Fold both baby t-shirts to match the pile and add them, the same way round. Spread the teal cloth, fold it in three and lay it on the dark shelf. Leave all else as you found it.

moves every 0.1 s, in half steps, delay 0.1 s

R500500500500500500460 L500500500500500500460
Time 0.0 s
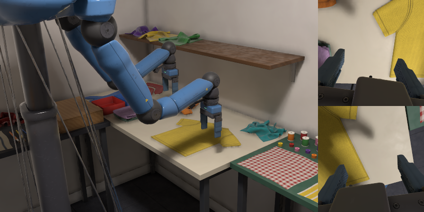C520 R545669613500600500544500410094e482623566 L504653707500600500544500410094e441619664

R494500503500500500460 L502502500500500500460
R487502507500498500460 L504504501500498500460
R474504513 L506510501
R461506522500496500460 L511518502500496500460
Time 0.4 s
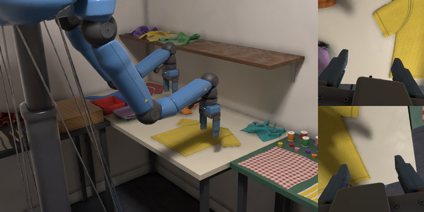C520 R543670614500600500545500410078e481623566 L505654707500600500545500411074e442619665

R449508530500494500470 L515524503500494500500
R438512537500494500500 L519528504500494500500
R431512542500492500500 L521532504500492500500
R425512545500492500500 L521534504500492498500
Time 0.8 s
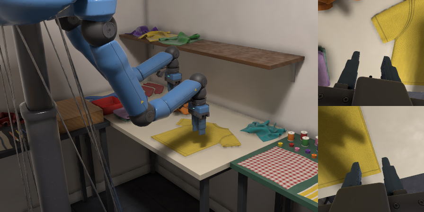C520 R531672621500600500548500413040e476625566 L509660708499600500548500413042e443618665

R423514545500492502500 L524536506500492498500
R423514545500492502500 L524536506502492500500
R427514543500492500500 L522534506502492500500
R430512540502492500500 L521532504500492500500
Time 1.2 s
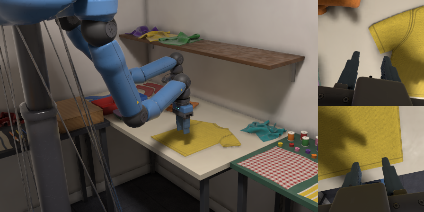C520 R514675632500600499554499416040e469627568 L514668709500600500554500416042e446616666

R438510537502494502500 L519528502500494500500
R447510531500494502500 L517524503500496498500
R460506524 L513518504500496498500
R475504517500498500500 L509512502
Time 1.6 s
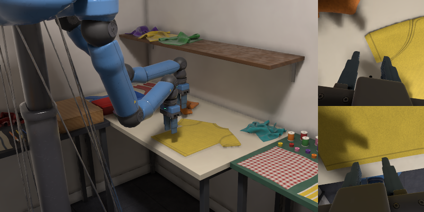C520 R501677639500600500558500419040e464627569 L518674710500600500558500418042e450613668

R485502509 L504504501502498500500
L502500500
L500500498500500500500
hold
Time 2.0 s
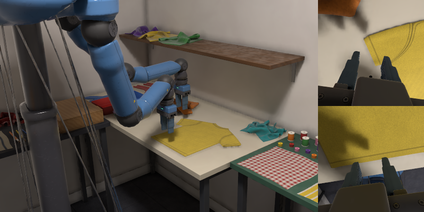C520 R499678641500600499558500419040e463627570 L519675710500600500559500419042e451612668

hold
hold
R498500498500498500500 L498500498 B501501499
R495500497 L495498497 B502502498
R495500495 L493498497 B503503498
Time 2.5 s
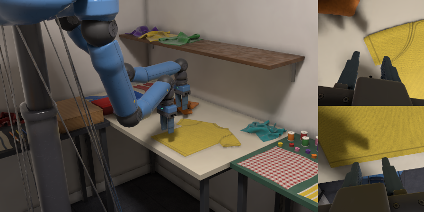C520 R499678641500600500559500419040e463627570 L519675710500600500559500419042e451612668

R495500495 L491500496500498500500 B504503498
R493500493500498500500 L489502494 B504504497
R490500492 L486500492500498500500 B505505496
R490500490500498500500 L484500491500498500500 B506505495
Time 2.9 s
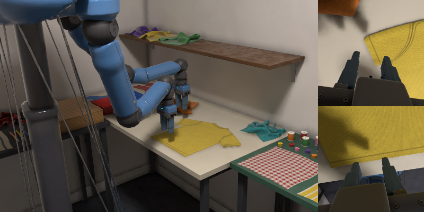C520 R499678641500600500559500419040e463628570 L519675710500600500559500419042e450614668

R488498490500498500500 L482500491500498500500 B507506494
R488500488500498500500 L482500491500498500500 B508507494
R487500486500498500500 L482500489500498500500 B508507494
R485500487500496500500 L479502488500496500500 B509507493
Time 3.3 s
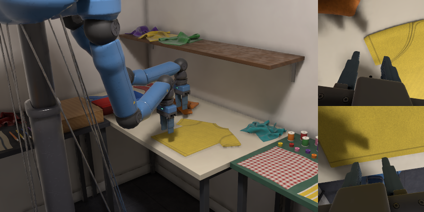C520 R499678641500600500559500419040e463629570 L519675710500600500559500419042e449617669

R483500487 L477500486 B509508492
R482500483500498500500 L475498487500498500500 B510509492
R482498483500496500500 L475500487498496500500 B511510492
R483500485 L473500487 B511510492
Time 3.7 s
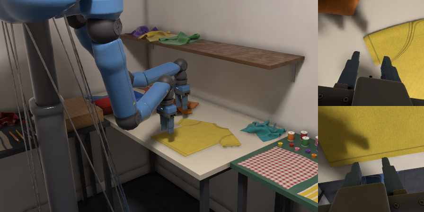C520 R499678640500600500559500419040e462630570 L519675709501600500559500419042e448621671

R483502485500496500500 L473500485500496502500 B511510491
R480500481 L473500485 B512510491
R480500479500496500500 L472500483500496500500 B512511491
R480498481 L470500483 B512511491
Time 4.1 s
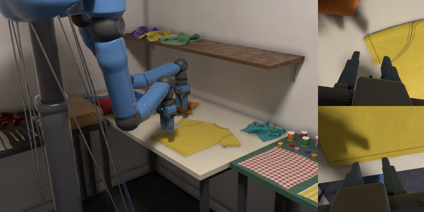C520 R499678641500600500559500419040e462631571 L519675710500600500559500419042e448624673

R480500481498496500500 L470500483500496500500 B512511490
R480500481 L470500483500496500500 B513511490
R480500481500496502500 L470500483500496500500 B513511490
R480500481500496502500 L470500483500496500500 B512510491
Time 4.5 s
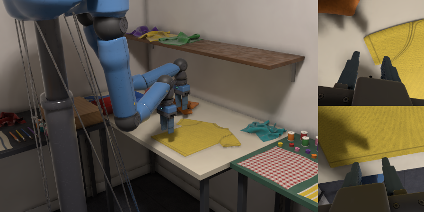C520 R499678641500600500559500419040e461632572 L519675710501600500559500419042e447628675

R480500479500496500500 L472500483500496500500 B512510491
R480498479500496500500 L470500483 B512511491
R480500481500496500500 L471498485498496502500 B512511491
R481500485500496500500 L473500487 B511510491
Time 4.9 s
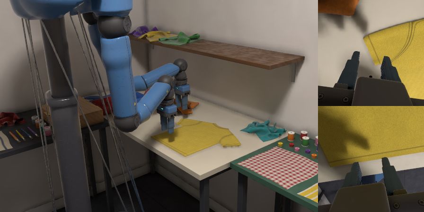C520 R499678640500600500559500419040e461633572 L519675709500600500559500419042e446630678

R483500485 L475500487500496500500 B511509491
R482500483500498500500 L477500484 B510509492
R482500483500496500500 L477500484500498500500 B510509492
R485500485 L477498486500496500500 B510509492
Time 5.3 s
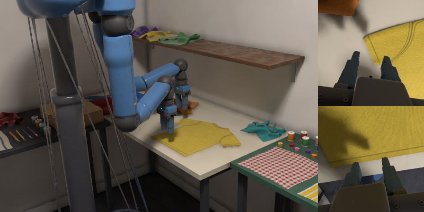C520 R499678641500600500559500419040e461633572 L519675709500600500559500419042e446631680

R485500487500498500500 L477500488 B509508493
R486500489500498500500 L480500492500498500500 B508507494
R488498488500496500500 L482500491500498500500 B507506494
R489498488 L484498489500498500500 B507506495
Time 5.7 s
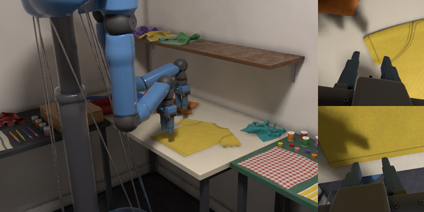C520 R499678641500600500559500419040e460633572 L519675709500600500559500419042e445632682

R490500490 L484500491500498500500 B506506496
R490500492 L489500494500498500500 B505505496
R493500493500498500500 L491500496 B505504496
R495500495 L491500494 B504503497
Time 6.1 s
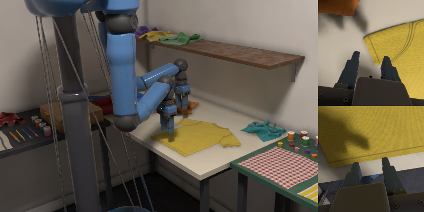C520 R499678641500600500558500419040e460633572 L519675709500600500559500419042e445633684

R495500497 L493498495 B503502498
R497500496 L495498497500498500500
R497498496 B501501499
hold
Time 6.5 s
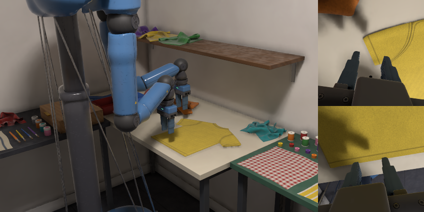C520 R499678640500600500559500419040e460633572 L519675709500600500559500419042e445633685

hold
R500500502
hold
hold
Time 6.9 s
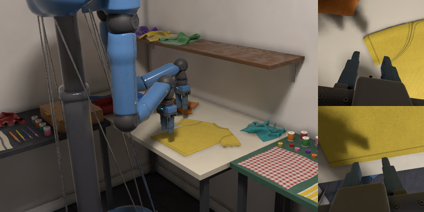C520 R499678641500600500558500419040e460633572 L519675709500600500559500419042e445633685

hold
R493504507 L500504500
R485508519 L498512500
R478516533 L498520500
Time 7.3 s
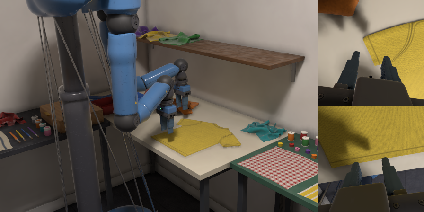C520 R498678641500600500558500419040e460633572 L519676709500600500559500419042e445633685

R470522543 L498526500
R464526548 L496532501
R461528552 L496534501
R463528550 L498534498
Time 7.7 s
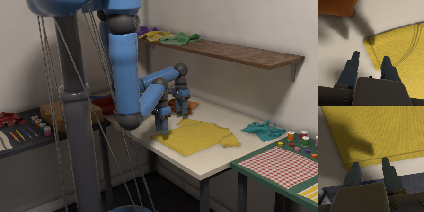C520 R491684652500600500558500419040e463633577 L519682709500600500559500419042e443633685

R472520536 L498532498
R489510516 L498520500
R498502502
hold
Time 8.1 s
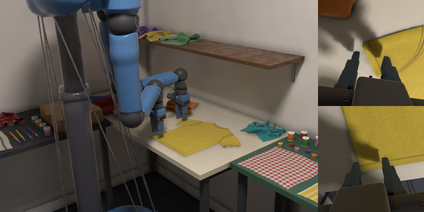C520 R486687658500600500558500419040e464633582 L518688709500600500559500419042e442633684

hold
L502500498
R506500497 L509500494500502500500 B498500503
R515500493500502500500 L520498490500504500500 B495501508
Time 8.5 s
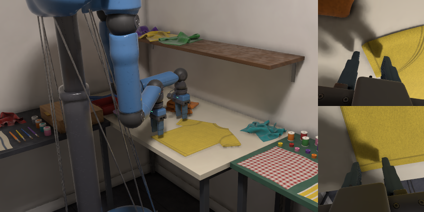C520 R486687658500600500559500419040e464633581 L518688709500600500559500419042e442633684

R520500490500504500500 L528498484500504500500 B493502513
R520498488500506500500 L529498482500504500500 B492502515
R518498490500506500500 L530498484500506500500 B492502514
R513500493500504498500 L522500490 B494502510
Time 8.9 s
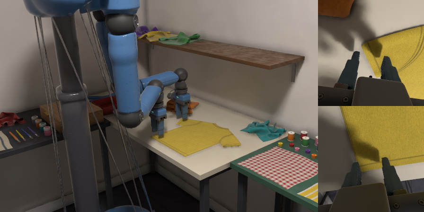C520 R486687658500600500559500419040e463633582 L518688709500600500559500419042e442633686

R507500497 L511500496500502498500
hold
hold
hold
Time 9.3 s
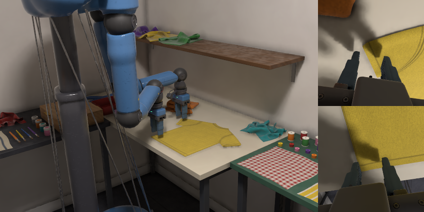C520 R486687658500600500559500419040e462633582 L518688709500600500559500419042e441632686

hold
hold
R493504507 L498504500
R488510512 L498508500
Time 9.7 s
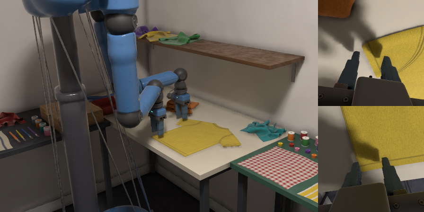C520 R486688658500600500559500419040e462633582 L518688709501600500559500419042e442632686

R489516514 L498512498
R489518514 L498514498
R491516508 L500514500
R498512502 L500512500
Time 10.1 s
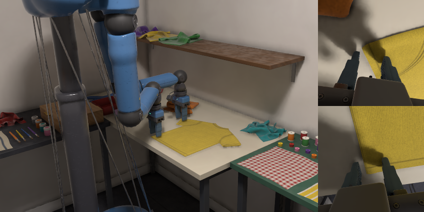C520 R484691661501600500559499419040e463633584 L518691709500600500559500419042e441632686

R500512500 L500512500
R500510500 L500512500
R500508500 L500508500
R500506500 L500506500
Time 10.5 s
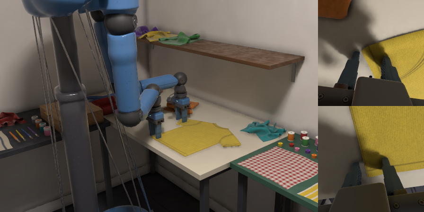C520 R484693661501600500559500419040e463633584 L518693709501600500559500419042e441632686

R500506500
hold
R500506500500500502500 L500506500500500502500
hold
hold
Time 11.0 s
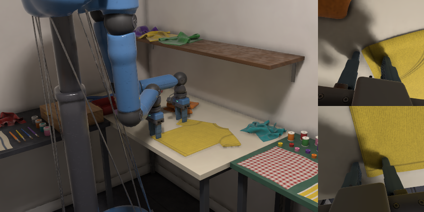C520 R483694661501600500559499419041e463633585 L518693709501600500559499419041e441632686

R505504493500500502480 L505504493500500502481
R510502488 L508504486
R508502488 L506504491
hold
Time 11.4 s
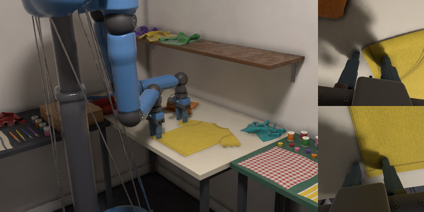C520 R484693660500600499559500419040e463633584 L519693708500600500559500419041e442632686

hold
hold
R500504500500500500497 L498504500500500500497
hold
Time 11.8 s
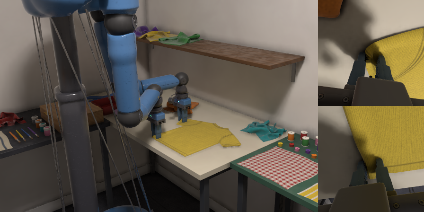C520 R485693659500600500559500419021e463633583 L519693707500600500559500419023e442632686

hold
hold
R503502495502500500491 L501502496500500502490
R507502493500500500491 L504502491500500502490
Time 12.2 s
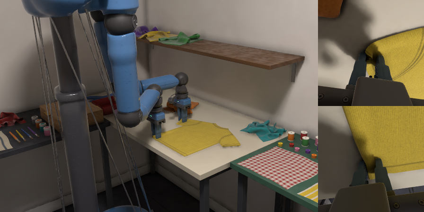C520 R485693659500600500559500419012e463633583 L520693707501600500559499419013e442632686

R505502493 L503502493500500502495
R501502496500500500495 L502502498500500500495
hold
hold
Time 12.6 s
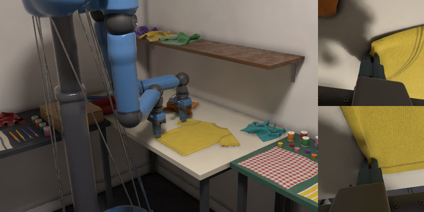C520 R486693658500600500559500419004e462633582 L520693706500600500559500419004e443632686

R500500500503500504500 L500494500502500502500
R500498500505500505500 L502486498506500501490
R502494498507500505500 L503478495508502500500
R501490496509500506500 L505472493509502502500
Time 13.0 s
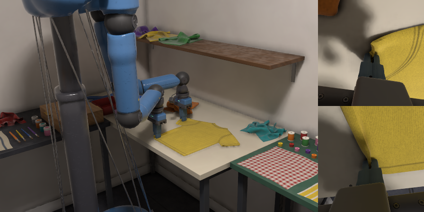C520 R486693658498600503559503419004e462633581 L520691706500600503559502419003e443632686

R501488496512500510500 L508466488511502502500
R503488495514500509500 L513464481513502502500
R505488495516500509500 L519464474513502504500
R506488491516500511500 L526464468513502504500
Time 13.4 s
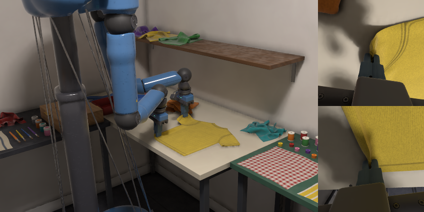C520 R486690657491599512558515420004e461633577 L523684703499599511558510419003e444632685

R508486490517500513500 L531466459515502503500
R508486488517500513500 L536468452515502503500
R509488486517500513500 L539476448515502503500
R509492486517500513500 L540484443515502503500
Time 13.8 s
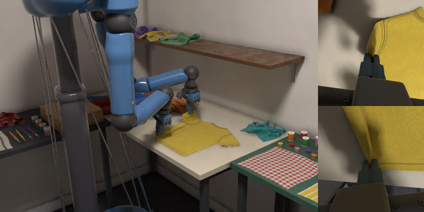C520 R488687655482595525556531423004e457633573 L530677693496597523556521420003e452631683

R510494488519500513500 L542492441517502503500
R509496486519500513500 L542500443517502503500
R509500486517500513500 L540508445515502503500
R510502488517500513500 L537514450515502501500
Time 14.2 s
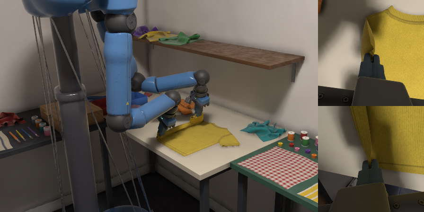C520 R490686652473588538552547429004e453632570 L539676680494593535554532423003e463627677

R508504490517500513500 L532522457515502501500
R506506491514500511500 L526528464513502502500
R505508493514500509500 L519530474513502502500
R503508495514500509500 L515530481511502502500
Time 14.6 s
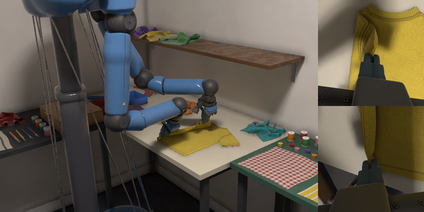C520 R492687650465581548548559435004e451632571 L545680672493589544553541426003e473621669

R501508496512500510500 L509528486511502502500
R500506498510500508500 L506526491508502500500
R500506500507500507500 L505522495506500501500
R500504500507500505500 L502518498506500501500
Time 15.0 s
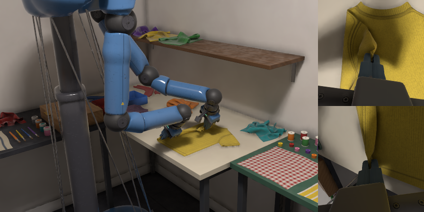C520 R492689649460573556543569441004e451632572 L548687668493585552551548429003e479617665

R500502500
hold
hold
hold
L500500500
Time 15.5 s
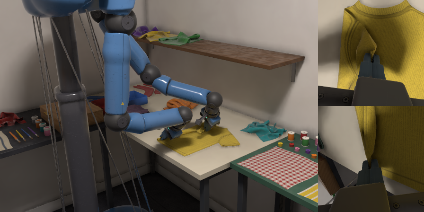C520 R493690649458571557542571443004e451632573 L548689668493584554551550430003e481615663

hold
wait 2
R502496498500500500526 L502496498500500500527
R502492498 L503494495
R501490496 L503492495
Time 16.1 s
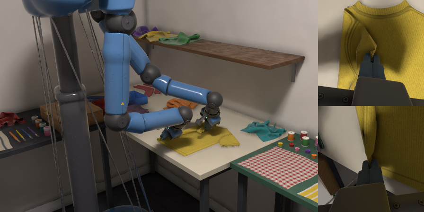C520 R493689649459571557542571443004e451632573 L548689668493584554551550430003e481615663

R501490496 L503494495
R502494498
L500498498
hold
